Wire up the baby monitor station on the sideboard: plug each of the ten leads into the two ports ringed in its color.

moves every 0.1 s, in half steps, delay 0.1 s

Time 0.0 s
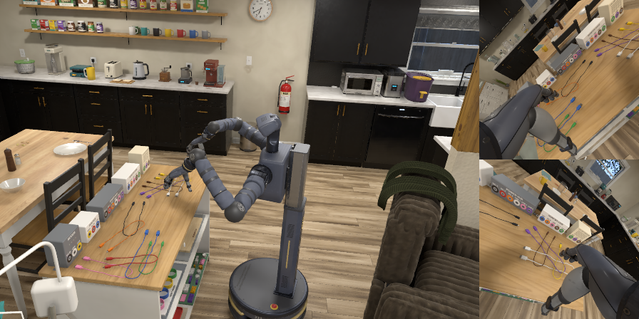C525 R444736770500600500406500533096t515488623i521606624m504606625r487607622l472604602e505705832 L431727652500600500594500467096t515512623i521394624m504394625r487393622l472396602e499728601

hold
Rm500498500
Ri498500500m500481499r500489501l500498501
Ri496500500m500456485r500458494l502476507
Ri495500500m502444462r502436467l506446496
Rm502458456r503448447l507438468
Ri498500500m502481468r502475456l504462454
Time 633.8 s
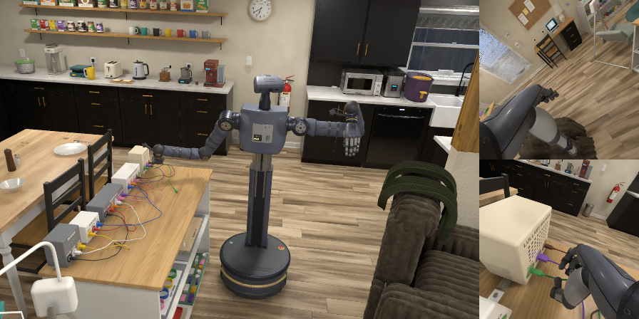C525 R363785833462592507518500598008t517531606i518563608m506544574r490540566l478539560e453756823 L644684686500600500515500599096t515512623i521394624m504394625r487393622l472396602e682686762

R538488467496454493500e556506537
R534496461493446493500e556502542
R533500459493440493500
R532502457494438492500
R531502456494438492500
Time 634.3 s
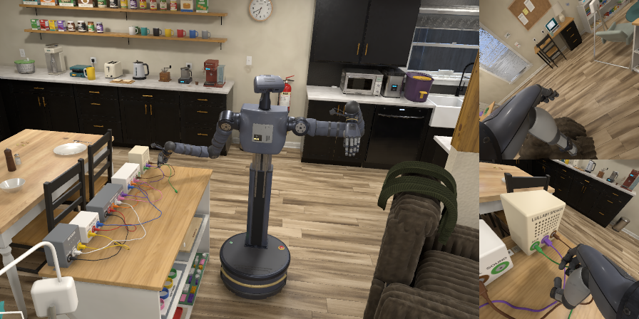C525 R373783823469594487472505596008t517531606i518563608m506544574r490540566l478539560e467757833 L644685686500600500515500599096t515512623i521394624m504394625r487393622l472396602e682686762

R532500455496438493500e543480546
R534500454497438495500e539476548
R536500452498440497500e534474545
R535502451496440498500
R536502450497438499500
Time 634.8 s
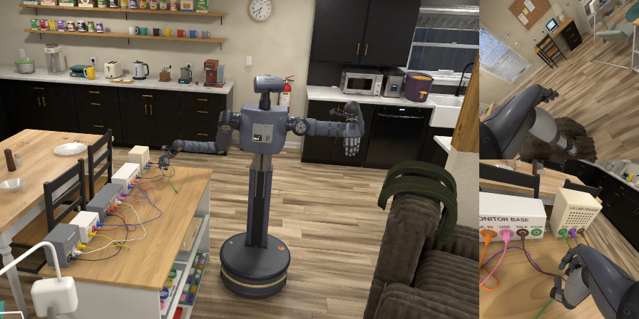C525 R383783810487595472426509566008t517531606i518563608m506544574r490540566l478539560e478752844 L644684686500600500515500599096t515512623i521394624m504394625r487393622l472396602e682686762

R537502447496438501500
R539502446497438502500
R537504444495438503500
R539506443496438505500
R537510444494440506500
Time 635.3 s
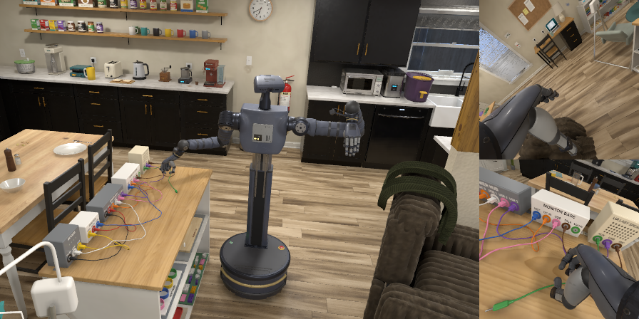C525 R394784795503594466402509515008t517531606i518563608m506544574r490540566l478539560e483744854 L644685686500600500515500599096t515512623i521394624m504394625r487393622l472396602e682686762

R534514446496444508500e487462530
R528522452496450508500e479466526
R526528459494454506500e476474518
R520528468496462505500e478484510
R516526477498470504500e487496502
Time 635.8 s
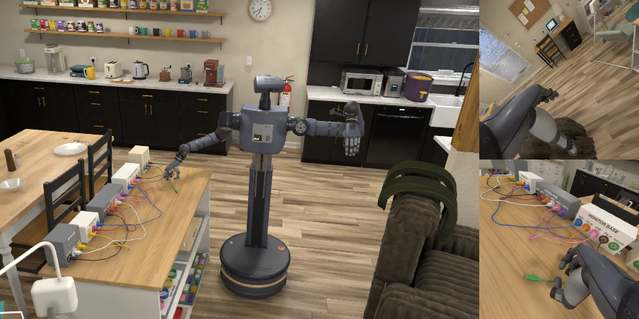C525 R403789783514593467405502468008t517531606i518563608m506544574r490540566l478539560e479736861 L644685686500600500515500599096t515512623i521394624m504394625r487393622l472396602e682686762

R511520483498480504500e496508493
R507512488498488501500e502512492
R504504495498494501500
R502502499
hold
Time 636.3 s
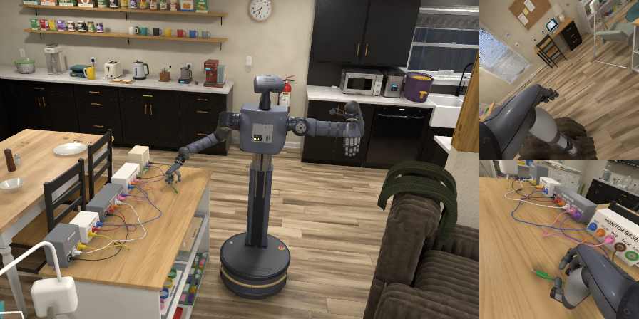C525 R405793779516593468411499455008t517531606i518563608m506544574r490540566l478539560e477737860 L644684686500600500515500599096t515512623i521394624m504394625r487393622l472396602e682686762

hold
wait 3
R499506498
R502514496
R504526492
R506532491
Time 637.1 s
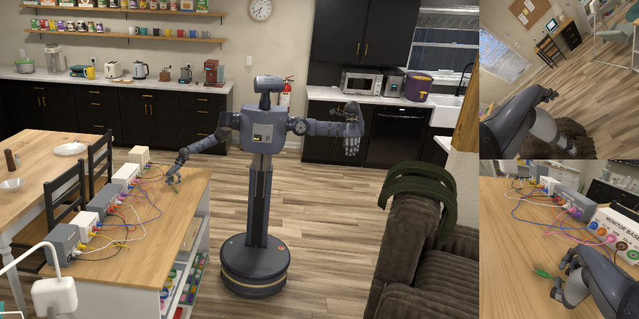C525 R406795779516593468411500455008t517531606i518563608m506544574r490540566l478539560e478737859 L644684686500600500515500599096t515512623i521394624m504394625r487393622l472396602e682686762

R503530491
R504526492
R503520493
R504516495
R502512496
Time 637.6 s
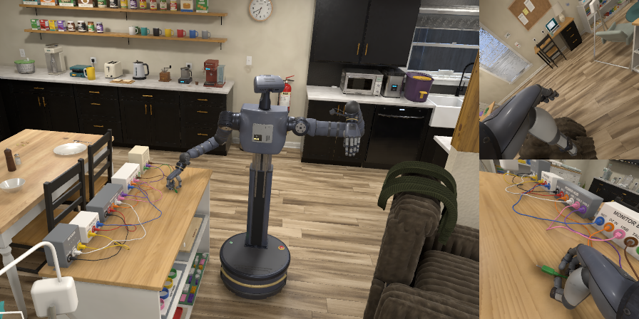C525 R407802777516593467411499455008t517531606i518563608m506544574r490540566l478539560e479741856 L644684686500600500515500599096t515512623i521394624m504394625r487393622l472396602e682686762

R501508497
hold
hold
Rt500504500i500496500
Rt500505500i500495500
Ri501495500
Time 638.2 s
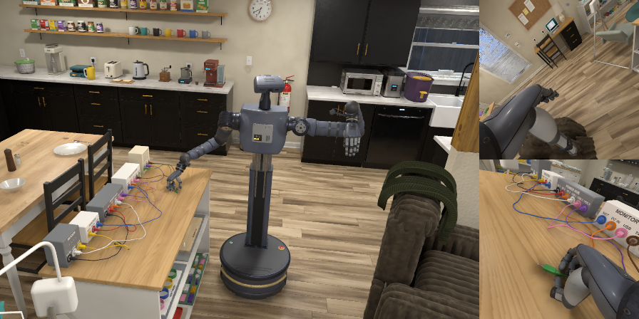C525 R407803776516593467411500455006t518532606i518561608m506544574r490540566l478539560e479742856 L644684686500600500515500599096t515512623i521394624m504394625r487393622l472396602e682686762

Ri501495500
Ri501495500
Rt500501500i500495500
Rt500502500i500495499
Rt500503500i500499499
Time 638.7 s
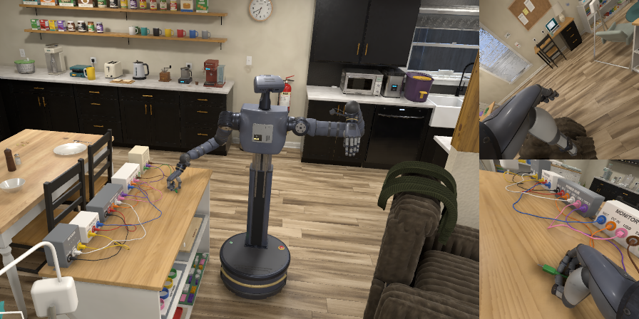C525 R407803776516593467411499455000t518536606i519554608m506544574r490540566l478539560e479742856 L644684686500600500515500599096t515512623i521394624m504394625r487393622l472396602e682686762

Rt500501499i500497498
Rt500503498i501495497m500500497r500500497l501501498
hold
R500498500m500500497l501501497
R500496500m500500497r500500497
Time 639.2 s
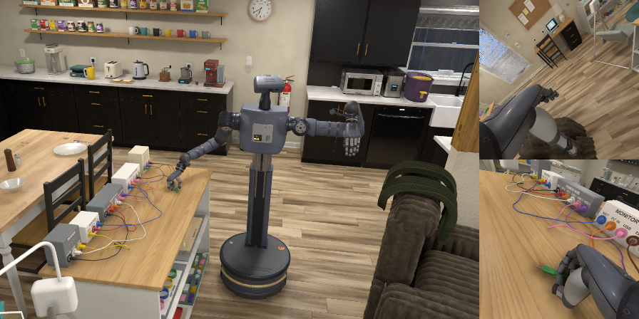C525 R407803776516593468411500455000t517536606i519553608m506544572r490540563l479540558e479742856 L644684686500600500515500599096t515512623i521394624m504394625r487393622l472396602e682686762

R500492500m500500497l500500498
R500488500m500500497r500500497l500500498
R500480500
R500476500m500500497r500501497l500500498
R500474500
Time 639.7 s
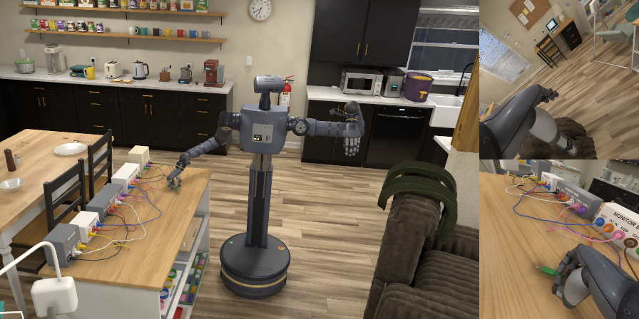C525 R407800776516593467411500455000t517536606i519552607m506544568r491540560l479540555e479741856 L644684686500600500515500599096t515512623i521394624m504394625r487393622l472396602e682686762

R500472500
R500476500m500501498r499501499l500501499
R500480500500498500500
R500488500
R500494500
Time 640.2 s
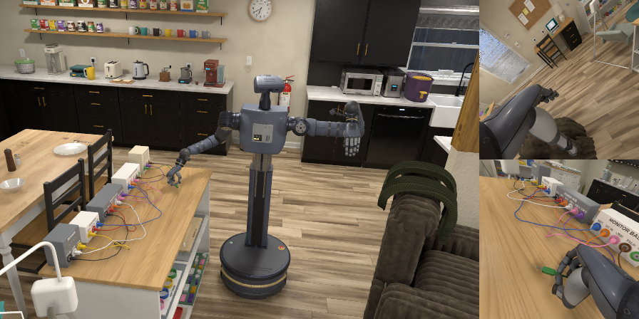C525 R407794776516593468411499454000t517536606i519552607m506545564r490542558l478541553e478739858 L644684686500600500515500599096t515512623i521394624m504394625r487393622l472396602e682686762

hold
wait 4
R497494502500502500500t501504498i501496498r500501499l500500499
R494488506500506500500m500500499l500501499
R491480511500512500500
R486478514500518500500r500501499l500501499
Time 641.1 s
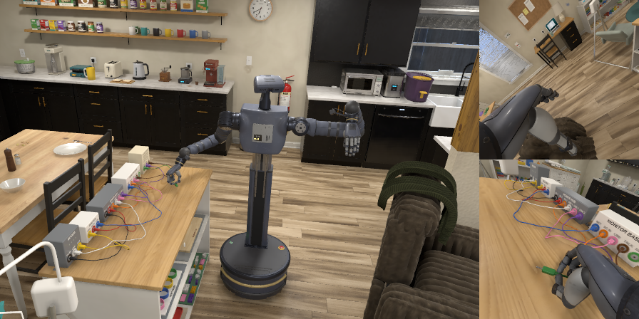C525 R406792777516593467410500456000t518536606i519552607m506545564r490542557l478541552e478739858 L644684686500600500515500599096t515512623i521394624m504394625r487393622l472396602e682686762

R482478517500528500500
R480484520500538500500
R478490522500546500500
R478496522500550500500
R479500519500554500500
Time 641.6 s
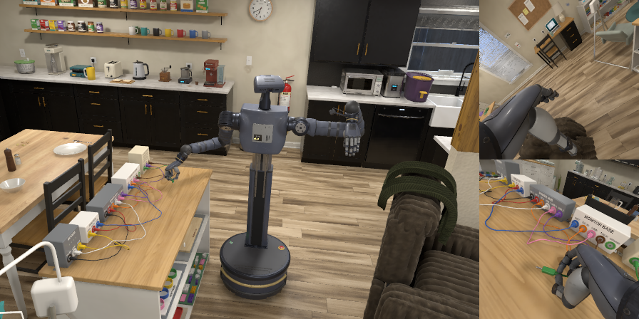C525 R401788782506593464401500483000t518536606i519552607m506545563r490543556l478542551e486745853 L644684686500600500515500599096t515512623i521394624m504394625r487393622l472396602e682686762

R477500520500554500500
R477500520500554500500
R477500523502554499500
R477502523502554499500
R475500524500552500500
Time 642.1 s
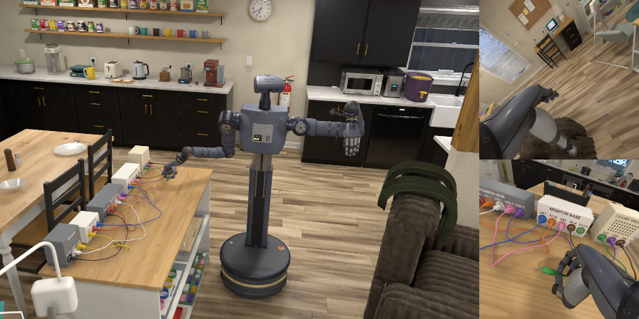C525 R395787787488593465405500532000t518536606i519552607m506545563r490543556l478542551e493759836 L644684686500600500515500599096t515512623i521394624m504394625r487393622l472396602e682686762

R474502522500552500500
R474500522502554499500e478526433
R474500522502554499500
R474500522500552500500
R474502522500552500500
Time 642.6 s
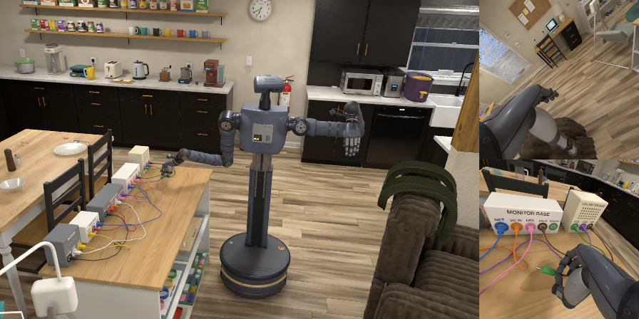C525 R387787794474593475432501573000t518536606i519552607m506545563r490543556l478542551e489766817 L644684686500600500515500599096t515512623i521394624m504394625r487393622l472396602e682686762

R474500522502552499500
R474500519503552501500e453504443
R476500518503554501500e450500447
R477500520500554500500
R476500521500552500500
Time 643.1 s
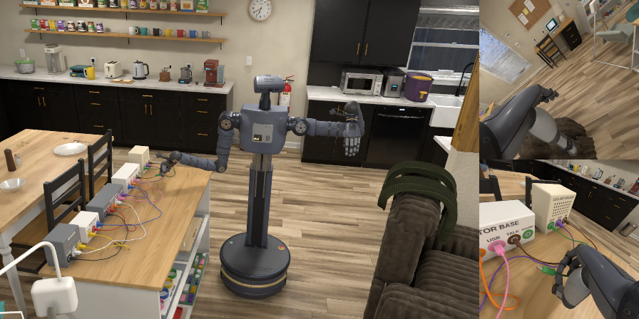C525 R380788800465593490474500597000t518536606i519552607m506545563r490543556l478542551e478769801 L644684686500600500515500599096t515512623i521394624m504394625r487393622l472396602e682686762

R473504520500548500500
R472510519500544500500
R467516519500534500500
R464522519502524499500
R464522514500514500500
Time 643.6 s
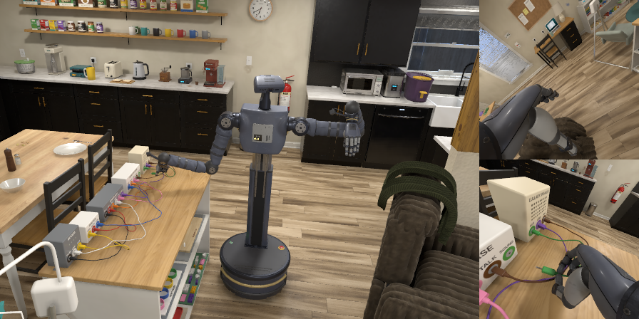C525 R373790805464593505515501599000t518536606i519552607m506545563r490543556l478542551e464765789 L644685686500600500515500599096t515512623i521394624m504394625r487393622l472396602e682686762

R468518509500506500500
R477512505500502500500
R486506504
R494502502
hold
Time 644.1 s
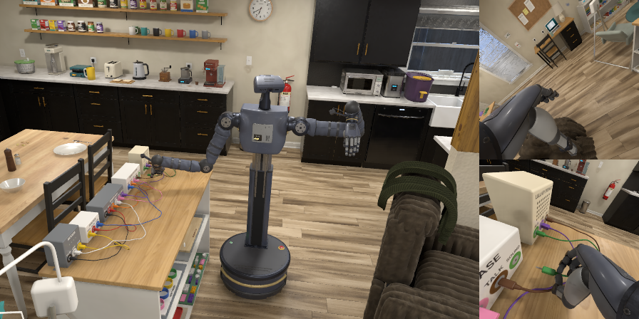C525 R366794808465593508523500597000t518536606i519552607m506545563r490543556l478542551e456762788 L644684686500600500515500599096t515512623i521394624m504394625r487393622l472396602e682686762

Rt500502499i500498499m500500501r500499501l501499501
Rm500499502r500499502l501499502
Rm500499503r500499503l501499502
Rm500499503l501499502
hold
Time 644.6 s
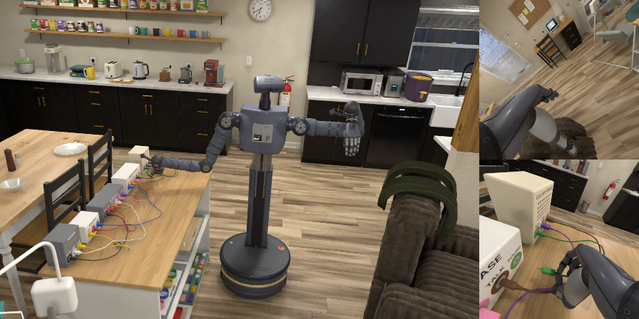C525 R365794808465593508522500597000t517536606i519553608m506544565r490542558l478541553e456762788 L644684686500600500515500599096t515512623i521394624m504394625r487393622l472396602e682686762

hold
R489502502501502502500
R477504505501502504500
R468504507501502504500e476488507
R466504506501502504500e471486507
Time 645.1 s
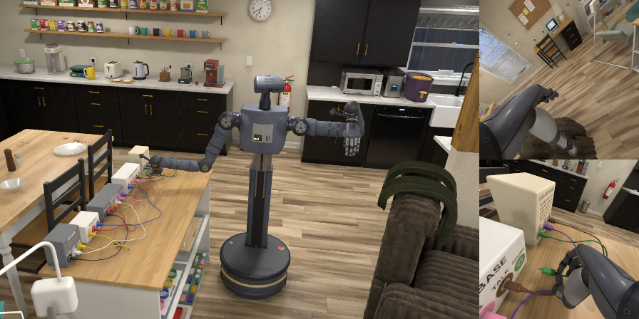C525 R362795809463593508523500597000t517536606i519553608m506544567r490542559l479540554e455762788 L644685686500600500515500599096t515512623i521394624m504394625r487393622l472396602e682686762

R472502504
R481500503
R489500502
R496498501
hold
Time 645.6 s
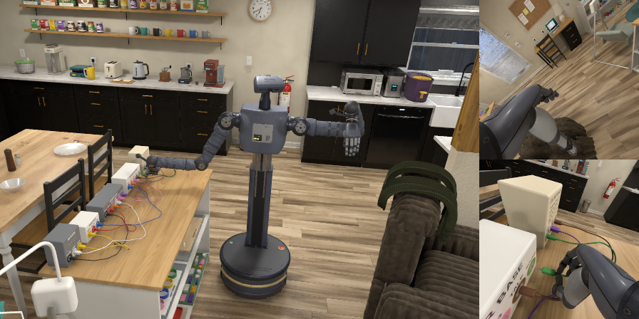C525 R357795810462592509524500597000t517536606i519553608m506544567r490542559l479540554e449759789 L644685686500600500515500599096t515512623i521394624m504394625r487393622l472396602e682686762

hold
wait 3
R496500501501500502500
R491500501503502501500
R488500501
R491500501
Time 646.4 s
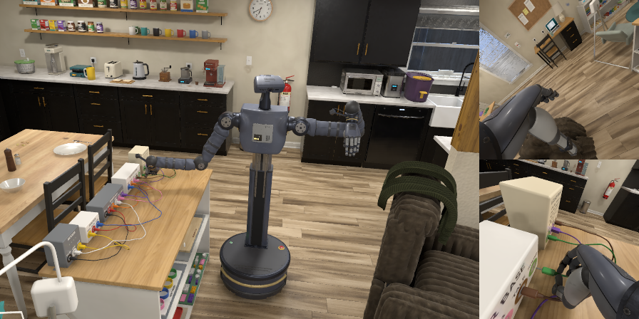C525 R355795810461592510525499597000t517536606i519553608m506544567r490542559l479540554e448758789 L644684686500600500515500599096t515512623i521394624m504394625r487393622l472396602e682686762

R494500502
R494500502
R493500500
R493500500
hold
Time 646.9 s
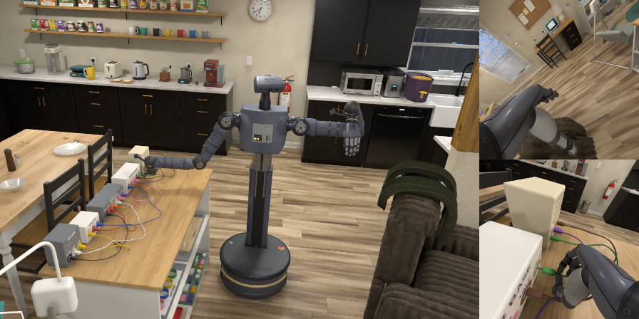C525 R354795810462592510525499597000t517536606i519553608m506544567r490542559l479540554e446757789 L644684686500600500515500599096t515512623i521394624m504394625r487393622l472396602e682686762

hold
hold
R491500501t501505498i501495498
R484498501t502508496i502492496m500501499r500500499l500501499
R481498500t502509496i502491495m500501498r500501498l500501498
R479496502t502510495m500500497r500501497
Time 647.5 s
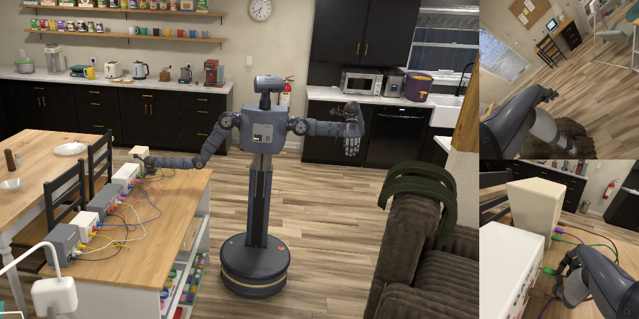C525 R352795810462592510525499597000t517536606i520553608m506544567r490542559l479541554e445756788 L644685686500600500515500599096t515512623i521394624m504394625r487393622l472396602e682686762

R476496499499498503500m500500497l500501498
R474498500m500501498
R471496503
R467494505
R467496505
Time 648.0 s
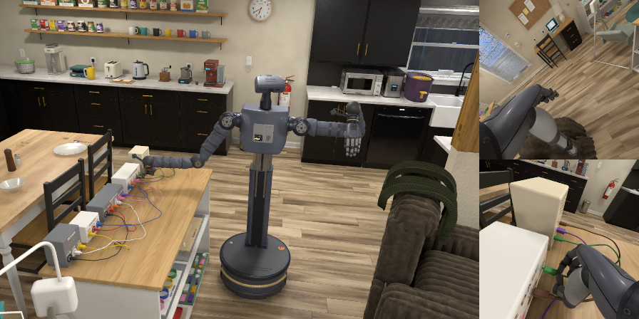C525 R351795810462592510525500597000t516537606i519553608m507545563r490543556l478542551e442755788 L645685686500600500515500599096t515512623i521394624m504394625r487393622l472396602e682686762

hold
R487500502
R499502503
R504502502
R508502502
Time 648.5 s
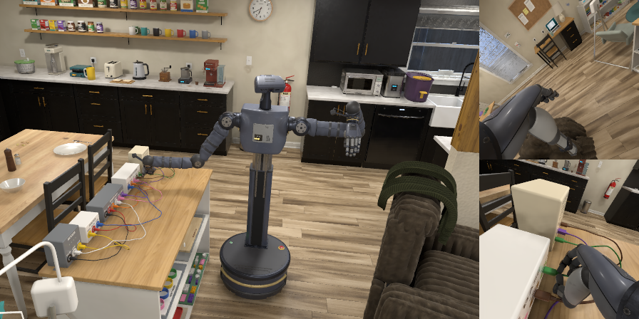C525 R350795810460591510524500597000t516537606i519553608m507545563r490543556l478542551e443755789 L645685686500600500515500599096t515512623i521394624m504394625r487393622l472396602e682686762

hold
Rt502509496
Rt501510495i502490494
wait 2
R502500499t501506496i501495496m500499502r500499501l501499501
Rt501500499i500504498m500500506r500498504l501499503
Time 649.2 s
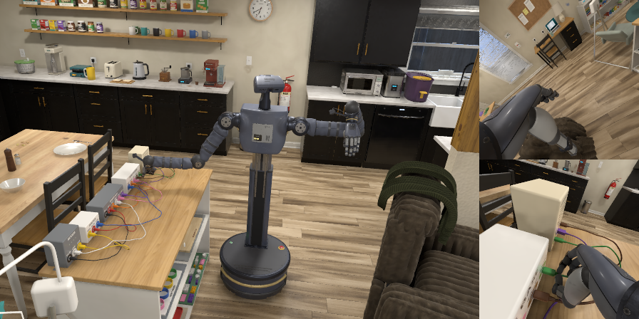C525 R351795810461591510524500597000t517536607i519552608m507545563r490543556l478542551e444756789 L644684686500600500515500599096t515512623i521394624m504394625r487393622l472396602e682686762

Rt500494501i498510499m500497507r500499506l501498504
Rt500494500i498511500m500499508r500499505l501498507
R502492499
R504484499m500501503r500500502l500499504
R513470498i500500501m500500502r500500502
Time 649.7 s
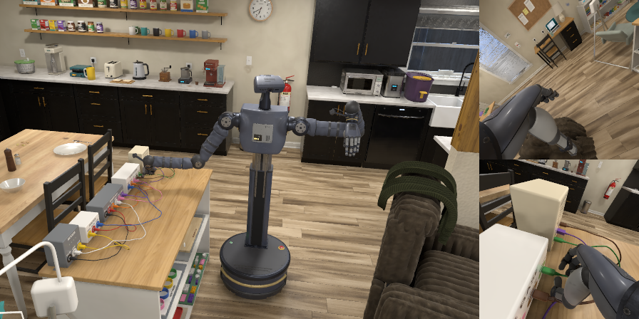C525 R351794810461591510524500597007t517531606i518563607m507543572r490541563l479539558e444756789 L644685686500600500515500599096t515512623i521394624m504394625r487393622l472396602e682686762

R525456498t500495500i500504500
R540444495t499488501i499512500r500500502
R551438493t497483507i497520508
R560440494t498481514i498525517r500499501
R569444495t499476516i499526515e543520479
